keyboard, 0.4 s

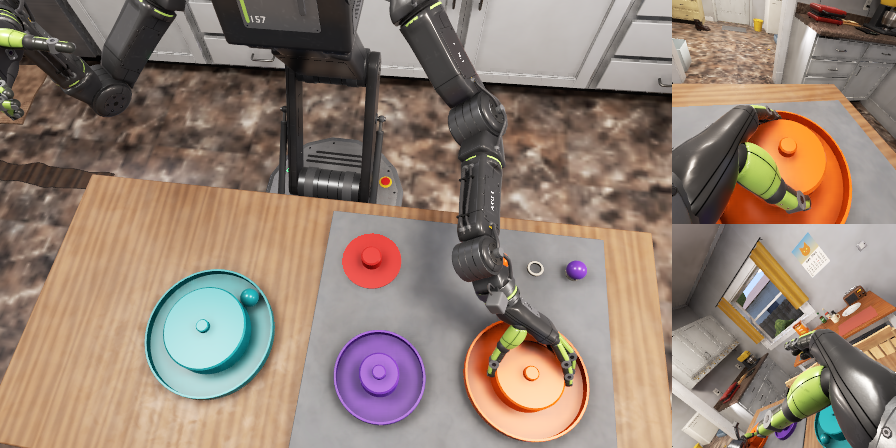R -469 497 504, 92 5 -40, -39 -17 -91, 96, tips 15 -12 123, 21 106 124, 4 106 125, -13 107 122, -28 104 102. L 244 892 140, -10 69 -71, -99 -1 13, 96, tips 16 10 123, 22 -112 120, 4 -111 122, -13 -109 121, -28 -103 103. Base. Camera 939, -8 89 44, 100 9 0

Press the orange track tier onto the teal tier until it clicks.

L> r11 x4
